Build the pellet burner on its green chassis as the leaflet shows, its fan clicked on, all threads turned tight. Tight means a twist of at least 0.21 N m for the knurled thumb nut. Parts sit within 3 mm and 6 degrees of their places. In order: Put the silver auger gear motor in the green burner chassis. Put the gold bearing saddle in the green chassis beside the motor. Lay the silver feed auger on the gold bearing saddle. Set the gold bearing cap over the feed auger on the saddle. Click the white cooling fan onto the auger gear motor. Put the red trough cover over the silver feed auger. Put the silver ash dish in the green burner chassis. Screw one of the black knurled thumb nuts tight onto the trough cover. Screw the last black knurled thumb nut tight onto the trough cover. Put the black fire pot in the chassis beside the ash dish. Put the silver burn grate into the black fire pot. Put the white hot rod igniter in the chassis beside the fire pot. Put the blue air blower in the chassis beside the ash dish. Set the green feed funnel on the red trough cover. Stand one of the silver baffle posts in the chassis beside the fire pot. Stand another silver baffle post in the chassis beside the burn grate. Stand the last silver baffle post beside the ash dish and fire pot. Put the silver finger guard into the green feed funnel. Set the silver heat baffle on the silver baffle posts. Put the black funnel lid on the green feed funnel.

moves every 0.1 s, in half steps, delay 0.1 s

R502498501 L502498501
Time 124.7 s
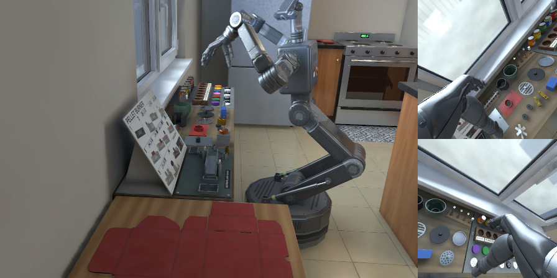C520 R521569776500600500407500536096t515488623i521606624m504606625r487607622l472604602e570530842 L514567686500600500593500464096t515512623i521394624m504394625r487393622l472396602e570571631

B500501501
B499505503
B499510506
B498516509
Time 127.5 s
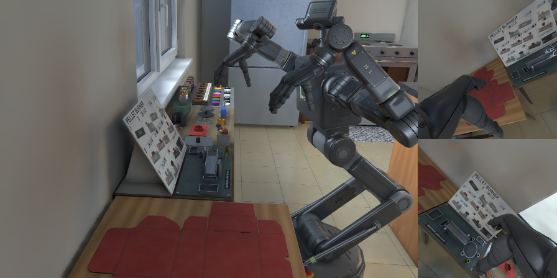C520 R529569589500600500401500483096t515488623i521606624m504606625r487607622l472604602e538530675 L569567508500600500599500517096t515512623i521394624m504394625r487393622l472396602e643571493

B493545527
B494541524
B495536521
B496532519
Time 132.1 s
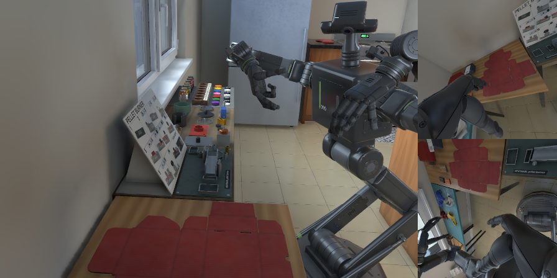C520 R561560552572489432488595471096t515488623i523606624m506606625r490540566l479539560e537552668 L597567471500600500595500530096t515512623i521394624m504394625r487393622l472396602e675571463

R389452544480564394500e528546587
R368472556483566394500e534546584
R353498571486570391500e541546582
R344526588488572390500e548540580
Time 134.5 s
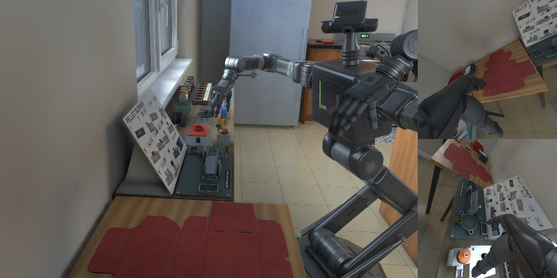C520 R520610639496600500449498414096t515488623i523606624m506606625r490540566l479539560e581569722 L597566471500600500595500530096t515512623i521394624m504394625r487393622l472396602e675571463

R513498503501504490500
hold
hold
hold
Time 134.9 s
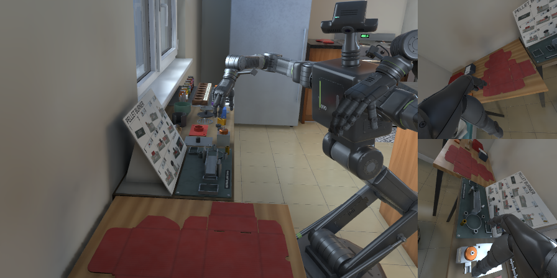C520 R522609640500600500447500415096t515488623i523606624m506606625r490540566l479539560e581569722 L597566471500600500595500530096t515512623i521394624m504394625r487393622l472396602e675571463

hold
R499524502t500503501i500494501m500497500
R499548502t500508501i500489501m500492500
R502564501t500512501i500486501m500488500
R500560500t500512500i501488500m500488500
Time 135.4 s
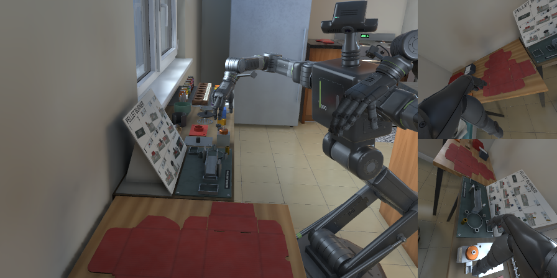C520 R522614640500600500447500415094t515491624i523599625m506603625r490540566l479539560e581569722 L597566471500600500595500530096t515512623i521394624m504394625r487393622l472396602e675571463

R500538500t500511500i501489500m500488500
R499516502t500512500i500489500m500488500
Rt500507500i500496500m500488500
Rt500505500i500496500m501495500
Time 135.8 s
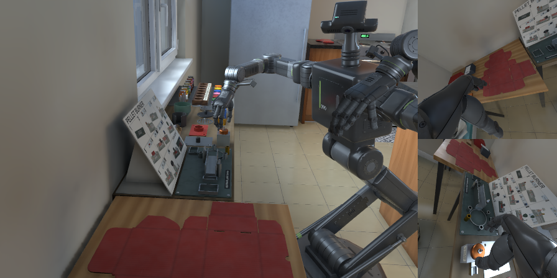C520 R522622640500600500447500415059t515509624i524581626m506584625r490540566l479539560e581570722 L597566471500600500595500530096t515512623i521394624m504394625r487393622l472396602e675571463

R500498500t500504500m501496500
Rt500504500m500498500
Rt500504500i500497500m500497500
R498496499t501517498i499491499m500491498r500501498l500501498
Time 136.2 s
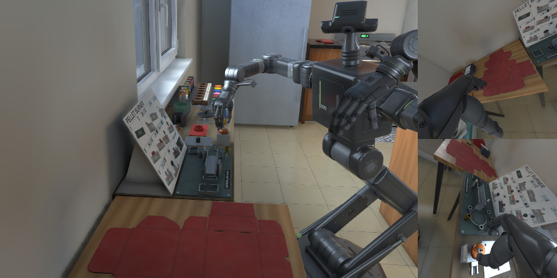C520 R522622640500600500447500415050t515514624i524579626m506579625r490540566l479539560e581570722 L597566471500600500595500530096t515512623i521394624m504394625r487393622l472396602e675571463

Rt500501500i500500499m500501500r500501500l501500500
Ri500503500m500503500
Rr500500501l500500501
hold
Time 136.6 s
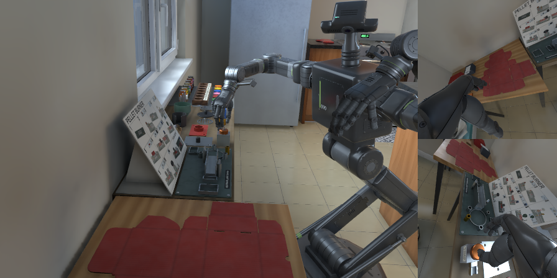C520 R522622640500600500447500415046t515517624i524578625m506578625r490541566l479539560e581570722 L597566471500600500595500530096t515512623i521394624m504394625r487393622l472396602e675571463

hold
R499500517
R497500531
R498500527498502499500
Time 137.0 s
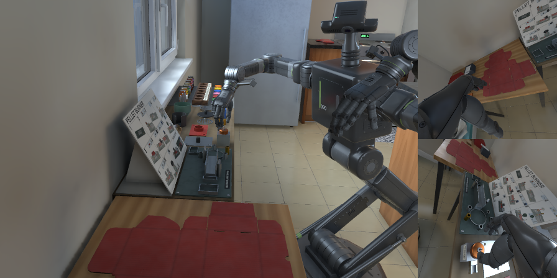C520 R522622641500600500447500415048t515515624i524578625m507579625r490540566l479539560e582570722 L597567471500600500595500530096t515512623i521394624m504394625r487393622l472396602e675571463

hold
hold
hold
hold
R499510502
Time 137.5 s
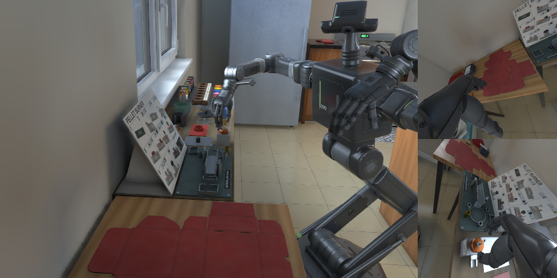C520 R522622644500600500446500416048t515515624i524578625m507579625r490540566l479539560e584569723 L597566471500600500595500530096t515512623i521394624m504394625r487393622l472396602e675571463

R499522502502498501500
R500534500
R498540499
R498538499
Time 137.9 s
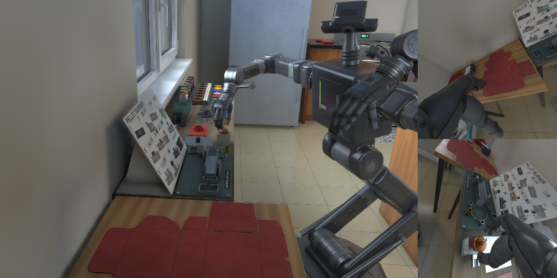C520 R522627644500600500447500415048t515515624i524578625m507579625r490540566l479539560e584570723 L597566471500600500595500530096t515512623i521394624m504394625r487393622l472396602e675571463

R500530500
R500516500
hold
hold
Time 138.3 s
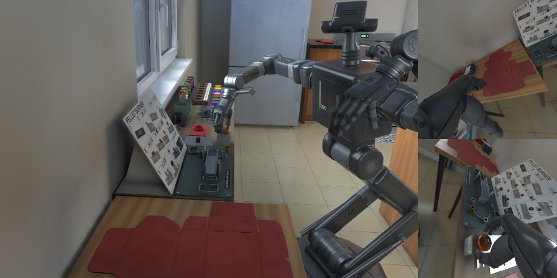C520 R522632644500600500447500415048t515515624i524578625m507579625r490540566l479539560e583570723 L597566471500600500595500530096t515512623i521394624m504394625r487393622l472396602e675571463

hold
R499500502t500506500i500495500m500495500
R499502502
Ri500495500m500496500
Rt500499500i500495500m500496500
Ri500495500m500496500
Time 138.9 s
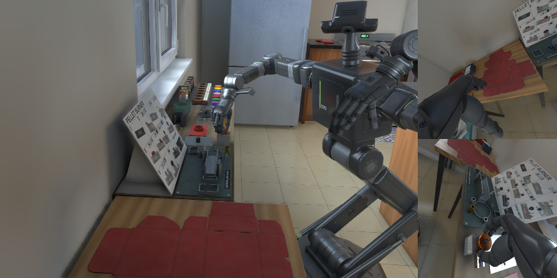C520 R522632644500600500447500415039t515520624i524573625m506574625r490540566l479539560e583570723 L597566471500600500595500530096t515512623i521394624m504394625r487393622l472396602e675571463

Ri500495500m500496500
Ri500499500m500496500
Rm500495500
Rt500507499i499496499m500498499
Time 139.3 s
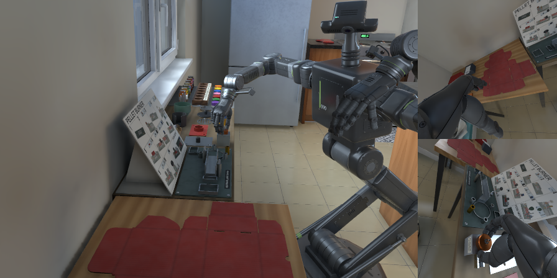C520 R522632644500600500447500415036t515518624i524570626m506570625r490540566l479539560e583570723 L597566471500600500595500530096t515512623i521394624m504394625r487393622l472396602e675571463

Rt501520496i499489497m499493497r500500497l500500498
Rt502530492i498484496m499488495l501500497
Rt502523495i499487497m500490497r500500497
Rt502520495i498488497m500491497r500500497l501501497
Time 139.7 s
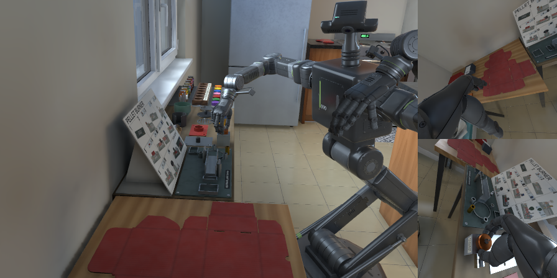C520 R522632644500600500447500415032t515522624i524569625m506568625r490540563l479539557e583570723 L597566471500600500595500530096t515512623i521394624m504394625r487393622l472396602e675571463

R499494502r500500497
R500476500r500500497l500500498
R498452496t502522494i498487496m500490496r500500497l500500498
R497422482t502525493i498486496m500489496l500500498
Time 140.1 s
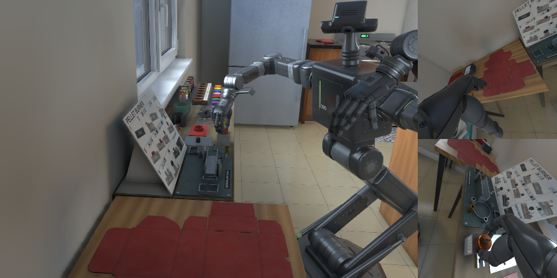C520 R522631644500600501447501415032t515521624i524569625m506568625r490540560l479540555e583570723 L597567471500600500595500530096t515512623i521394624m504394625r487393622l472396602e675571463

R496406465t502528491i498484495m500487495r500501497l500501498
R494402439t503529491l500501498
R488418419
R485440400i498483495r499501499l500501499
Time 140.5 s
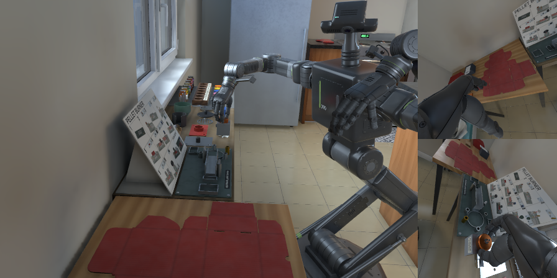C520 R521615638500600500447500415032t515522624i524569625m506568625r491541557l479541552e579570721 L597566471500600500595500530096t515512623i521394624m504394625r487393622l472396602e675571463

R483460391
R485474385
R485484385r500502499
R486492383e416498413
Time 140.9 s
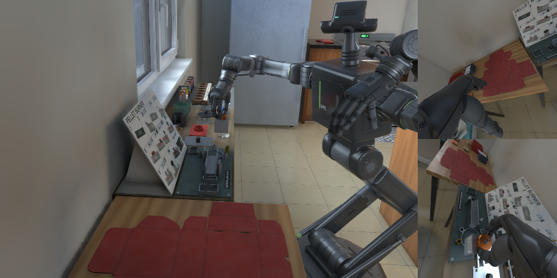C520 R517607614500600501447501415032t515522624i524569625m506568625r490542556l478542551e556570705 L596567471500600500595500530096t515512623i521394624m504394625r487393622l472396602e675571463

R485494382e421494404
R485494385e431494402
R485494385e439496398
R486494383e448496395
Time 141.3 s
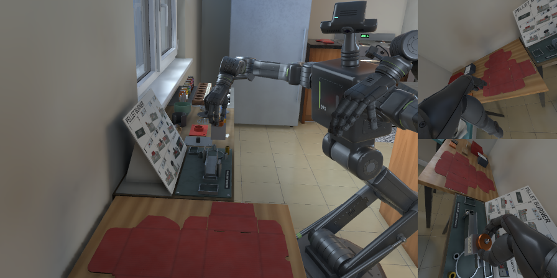C520 R514606591500600501447501415032t515522624i524569625m506568625r490543556l478542551e541570685 L596567471500600500595500530096t515512623i521394624m504394625r487393622l472396602e675571463

R487494386499502502500e456496391
R487496386e464496391
R487496386e473494390
R487498386e480494388
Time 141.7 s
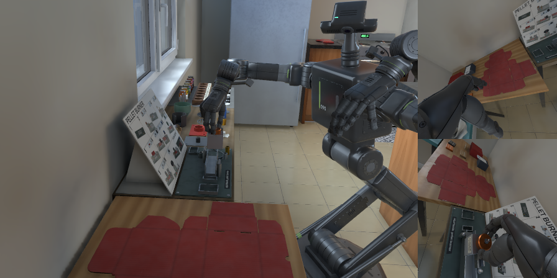C520 R511606568500600501447501416032t515522624i524569625m506568625r490543556l478542551e534569663 L596567470500600500595500530096t515512623i521394624m504394625r487393622l472396602e675571463

R485502388e488498387
R486516391e495506388
R486530396e503514392
R489554414e507528411
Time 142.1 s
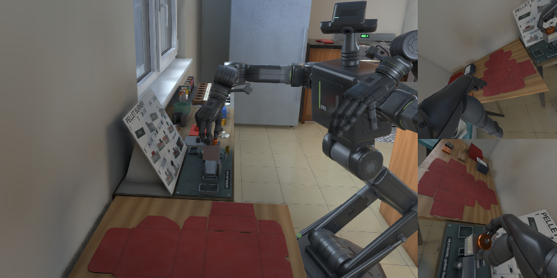C520 R508608548500600501446501416032t515522624i524569625m506568625r490543556l478542551e532569646 L596567470500600500595500530096t515512623i521394624m504394625r487393622l472396602e675571463

R491570437e510536432
R494568466e510536461
R498554487e506528481
R500530500
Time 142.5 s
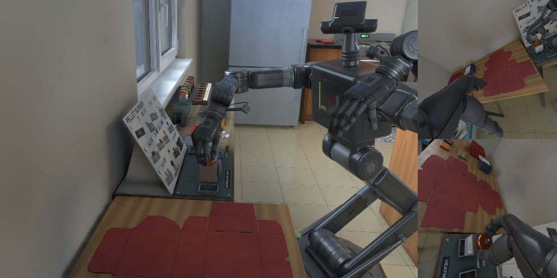C520 R507621533500600501447501416032t515522624i524569625m506568625r490543556l478542551e534575632 L596567470500600500595500530096t515512623i521394624m504394625r487393622l472396602e675571463

hold
hold
hold
hold
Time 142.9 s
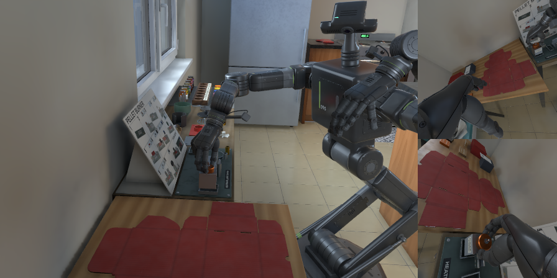C520 R506625533500600500447500416032t515522624i524569625m506568625r490543556l478542551e534577631 L596567471500600500595500530096t515512623i521394624m504394625r487393622l472396602e675571463

hold
R500494506
R502494507
hold
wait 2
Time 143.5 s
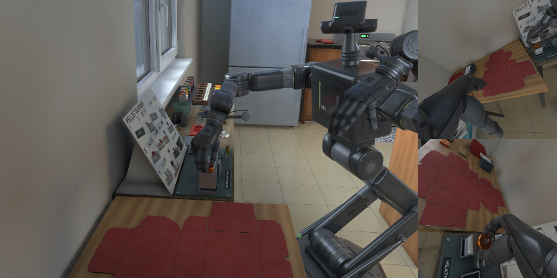C520 R506625533500600500446500416032t515522624i524569625m506568625r490543556l478542551e534577632 L596567471500600500595500530096t515512623i521394624m504394625r487393622l472396602e675571463

hold
R504496501501502498500
R506498500504504498500
R504502501503504500500
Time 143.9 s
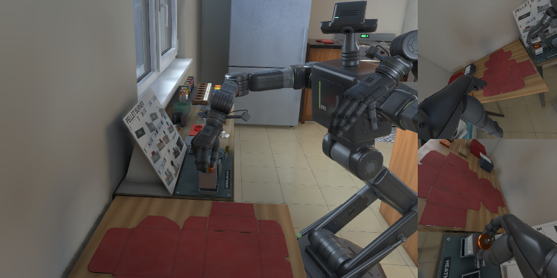C520 R507626533500600501446501416032t515522624i524569625m506568625r490543556l478542551e534577631 L596567471500600500595500530096t515512623i521394624m504394625r487393622l472396602e675571463

R502504501t504529491
R500506503
R502506501
R502506501
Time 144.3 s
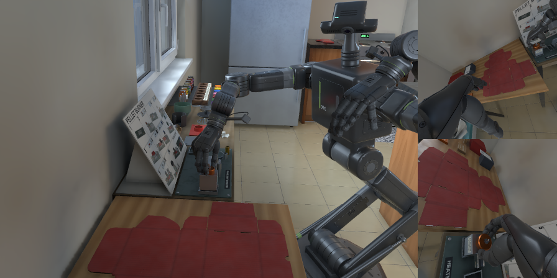C520 R507627533500600502445502417032t515522624i524569625m506568625r490543556l478542551e534578631 L596567471500600500595500530096t515512623i521394624m504394625r487393622l472396602e675571463

R503506503
R500504503
R500504503
R500504503
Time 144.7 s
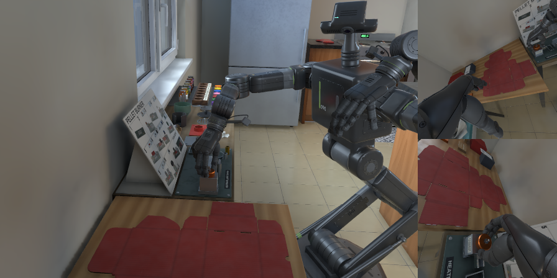C520 R507630533500600502445502417032t516522624i524569625m506568625r490543556l478542551e534579631 L596567471500600500595500530096t515512623i521394624m504394625r487393622l472396602e675571463

R503504503
hold
hold
R502500501
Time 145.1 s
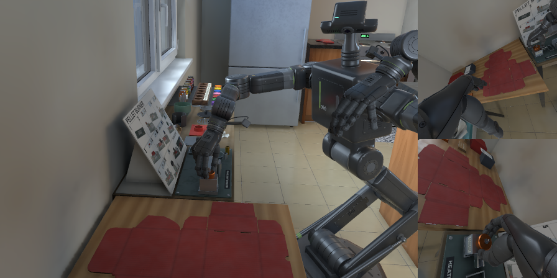C520 R507631533500600502445501417032t516522624i524569625m507568625r490543556l478542551e534580631 L596567471500600500595500530096t515512623i521394624m504394625r487393622l472396602e675571463

hold
Rt503530490m499488496
R502502501t501516496i499491498m500494498
Rt501500500i500499500m501500500
R502500501t500499500i500501500m500501500
R502498501t501499500i500502500m500502500
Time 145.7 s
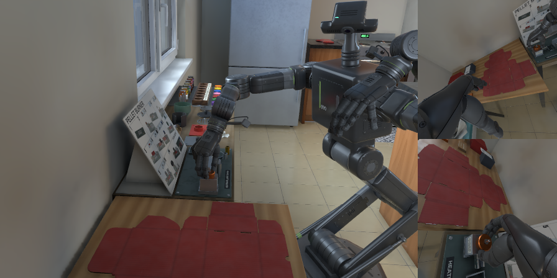C520 R507631533500600502445501417034t515519624i524569625m507568625r490543556l478542551e534580631 L596567471500600500595500530096t515512623i521394624m504394625r487393622l472396602e675571463

R500490503t500499500i500503500m500502500
R500478503t500499500i500503500m500503500
R500460503t500494500i500508500m500508500r500498504l501498502
R503446503t500496500l500499503
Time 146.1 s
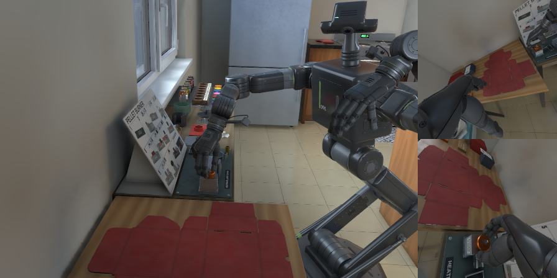C520 R507629533500600502445502417040t515517625i524573625m507572625r490543556l478542551e534579631 L596567471500600500595500530096t515512623i521394624m504394625r487393622l472396602e675571463

R500448503t500498500i499505500r500498507l500498506
R500470503t500501500i499501500r500500504
R500488503r500500504l500500503
Rl501500502
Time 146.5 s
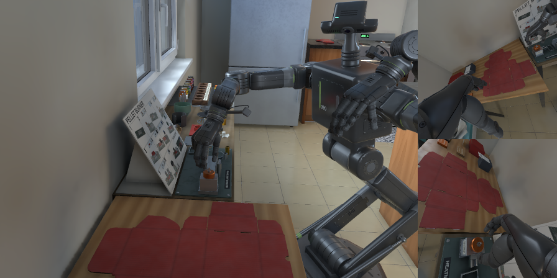C520 R507621533500600502445502417048t515515625i524578625m507578625r490541564l478540558e534575631 L596567471500600500595500530096t515512623i521394624m504394625r487393622l472396602e675571463

Rr500500502
hold
Rt500497501i500504501m499496499
Rt500489501i497513501m498480488
Rt500480500i494521500m499468468r500499501
Rt500478498i494521498m501474459l500500501
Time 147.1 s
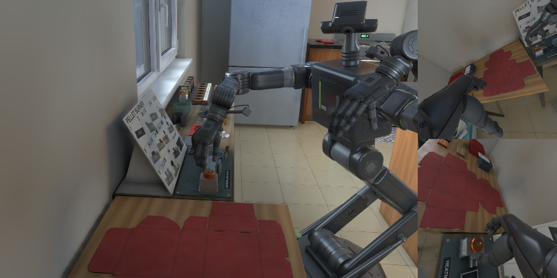C520 R507621533500600502445502417051t515510625i523584627m505570621r490541565l479539559e534575631 L596567471500600500595500530096t515512623i521394624m504394625r487393622l472396602e675571463

Rt500484497i495513497m501487469
Ri497505498m501499484
Rm500500492
hold
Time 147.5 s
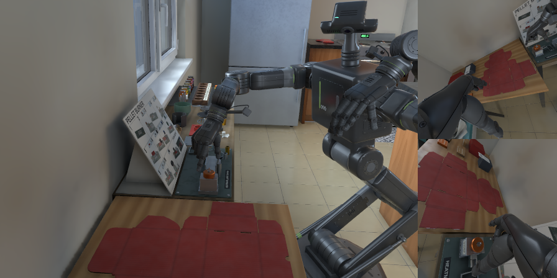C520 R507621533500600502445502417071t515488623i516605624m506544579r490540566l479539560e534575631 L596567471500600500595500530096t515512623i521394624m504394625r487393622l472396602e675571463

R502498507t500508502i500498501
R504500529500504500500t500514502i500492502e495494527
R505500562498510499500t500516501i500489501
R506500597498516499500t500511500i500489500
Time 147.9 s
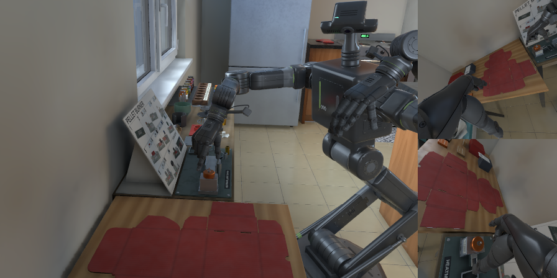C520 R507621535500600502444502417062t515495625i515601625m506544575r490540566l479539560e534575632 L596567470500600500595500530096t515512623i521394624m504394625r487393622l472396602e675571463

R510502621500520500500t500509500i500493499
R511504635500526500500t500505500i500491500e503500620
R512504644500530500500t500505500i500495500e512496625
R512504647501532498500i500496500e521498626
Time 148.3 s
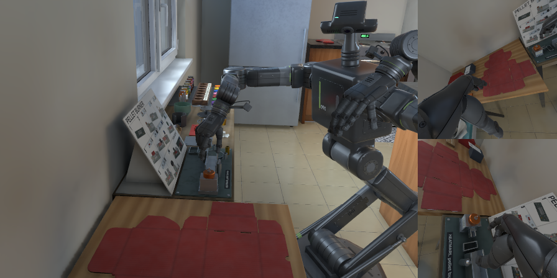C520 R509622556500600501434501425042t515509625i515588626m506544574r490540566l479539560e533575653 L596567471500600500595500530096t515512623i521394624m504394625r487393622l472396602e675571463

R512506649501536498500t500503500i500496500e531500624
R512506649501538498500i500496500e541500619
R512506647500540500500t501513499i501486499m500500497r500500498l500500498e550498614
R512504647500542500500t500501500i500498500m501500500r499500500l500499500e559496610
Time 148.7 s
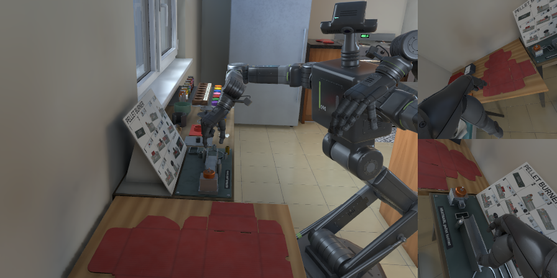C520 R511624588501600501416501446035t515513625i516581626m506544574r490540566l479539560e541575684 L596567471500600500595500530096t515512623i521394624m504394625r487393622l472396602e675571463

R512506649501544498500i499503500m500500501r500500501e567496607
R512506649501544498500t499494500r500500501l500500501e575494600
R509504647501544498500
R509506647500544500500
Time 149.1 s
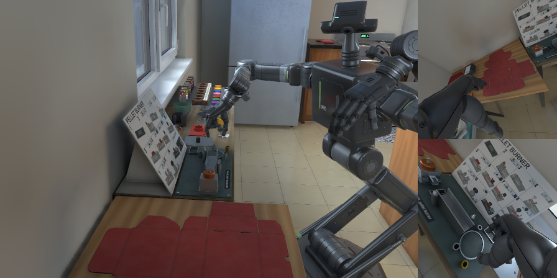C520 R514625617501600500404501473034t515513625i515581625m506544574r490540566l478539560e556574705 L597567471500600500595500530096t515512623i521394624m504394625r487393622l472396602e675571463

R512506647500544500500
R512506647500544500500
R510504645501544498500
R509504647503542500500
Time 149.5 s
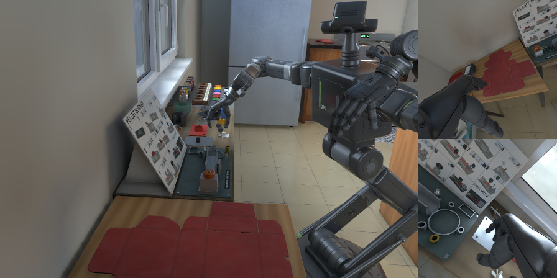C520 R516626646501600499400501503035t515512624i515581625m506544575r490540566l478539560e576572720 L597566471500600500595500530096t515512623i521394624m504394625r487393622l472396602e675571463

R510506645503542500500
R510506645502540501500
R510506645500536500500e600482527
R510506645500534500500e592486518
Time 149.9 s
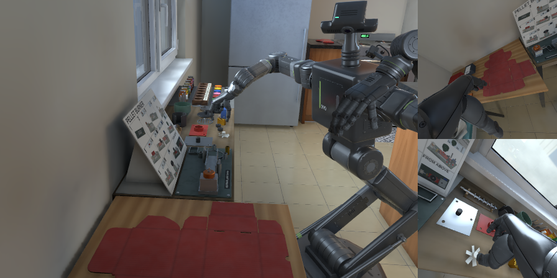C520 R518627671500600500404500527035t515512624i515581625m506544575r490540566l478539560e592568726 L597566471500600500595500530096t515512623i521394624m504394625r487393622l472396602e675571463

R509506644500532500500e582488512
R510508637500528500500e573486507
R508508623500522500500e556490503
R506518595503516500500
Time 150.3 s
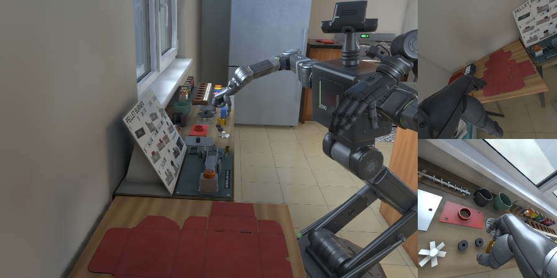C520 R520628699500600499412501547035t515512624i515581625m506544575r490540566l478539560e609565729 L597566471500600500595500530096t515512623i521394624m504394625r487393622l472396602e675571463

R502524562502512501500
R501522530
hold
hold
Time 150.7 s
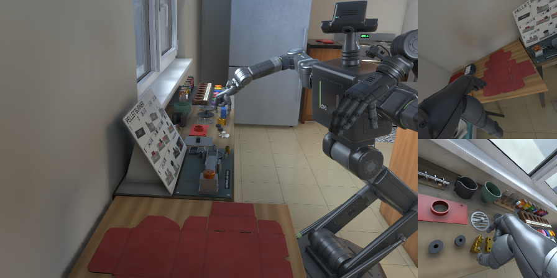C520 R522633714500600499416500555035t515512624i515581625m506544575r490540566l478539560e614564729 L597566471500600500595500530096t515512623i521394624m504394625r487393622l472396602e675571463

hold
R498500499
hold
R498506499
R496514499501498498500
